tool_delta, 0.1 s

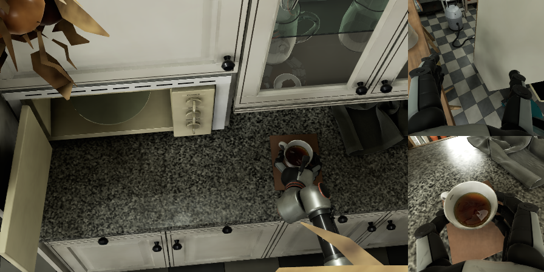R 330 1804 665, 21 56 80, 97 0 -25, 75, tips 0 -54 145, 23 39 146, 0 38 146, -23 28 147. L -778 1507 519, 33 62 71, 91 -1 -41, 126, tips 0 76 145, 23 -74 147, 0 -74 147, -23 -74 147. Camera 1851, 2 93 38, 100 -2 0

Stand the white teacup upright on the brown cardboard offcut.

R497500501500500500485t500522499i500494499m500485497r500484495 L500500500
